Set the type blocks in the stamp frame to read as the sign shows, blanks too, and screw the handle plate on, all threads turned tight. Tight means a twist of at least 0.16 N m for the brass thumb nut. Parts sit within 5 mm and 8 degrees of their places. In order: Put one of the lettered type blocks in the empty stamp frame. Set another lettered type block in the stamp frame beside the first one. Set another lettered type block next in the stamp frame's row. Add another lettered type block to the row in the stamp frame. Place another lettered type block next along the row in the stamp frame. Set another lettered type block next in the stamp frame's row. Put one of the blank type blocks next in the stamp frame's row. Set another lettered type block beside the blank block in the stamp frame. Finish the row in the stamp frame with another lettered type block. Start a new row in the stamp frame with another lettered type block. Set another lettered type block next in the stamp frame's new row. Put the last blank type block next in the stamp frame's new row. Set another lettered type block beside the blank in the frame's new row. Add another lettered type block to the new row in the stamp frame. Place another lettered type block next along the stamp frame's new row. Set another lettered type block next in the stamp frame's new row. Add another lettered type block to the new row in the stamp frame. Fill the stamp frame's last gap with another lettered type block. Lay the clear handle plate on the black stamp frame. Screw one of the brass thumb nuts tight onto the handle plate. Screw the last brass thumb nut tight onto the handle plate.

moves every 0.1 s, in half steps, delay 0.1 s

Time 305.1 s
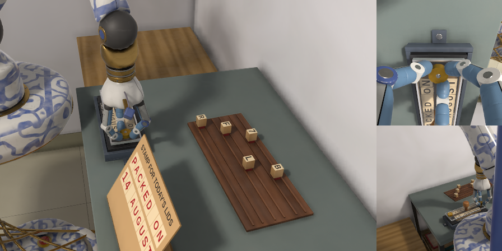C537 R470658453500600500403500524020t500481646i514509645m487514645e435532488

hold
R504500502500498500500t500508497i492499497m504485495
R504500502500496500500t500504499i497500499m503495499
R504500502500490500500t500499500i501500500m499500500
R504500502500484500500i501500500m499500500
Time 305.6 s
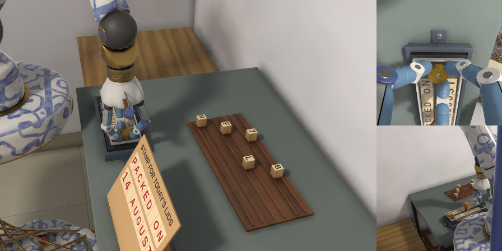C537 R470658453500600500403500523021t500481646i514509645m487515646e435532488

R502500501500466500500t500498500i501500500m498499500
R502500501500444500500t500497500i501501500m497500500
R501500498501424498500i501500499
R500500500501414498500t500499500
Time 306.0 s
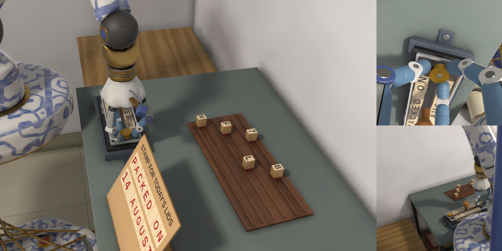C537 R471658453500600500400500498025t500479646i516510646m485515646e434531486

R500498500500410500500
R500498500500410500500
R500500500501408498500t500499500i503502501m498498500
R498500499501408498500i504502501m497498500
